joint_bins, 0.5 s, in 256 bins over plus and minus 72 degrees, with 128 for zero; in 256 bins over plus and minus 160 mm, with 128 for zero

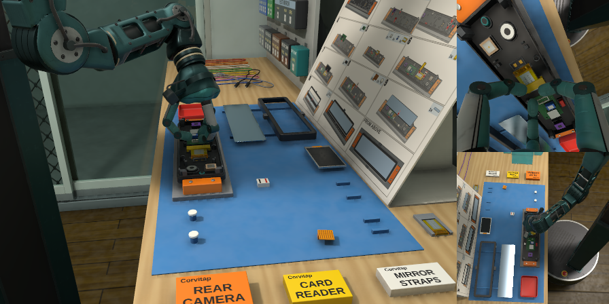R joints -76 1 97 -40 -107 -82, 216 260 49, 0 0 -100, -86 51 0, 21, tips 0 -20 136, 16 9 136, -16 9 136. Torso joints 787. Base. Camera 594 -423 370, -37 83 -41, 92 40 -2

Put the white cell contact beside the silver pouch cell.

128 128 131 127 126 126 41 128 128 128 128 128 128 128 128 128 128 128 128 128
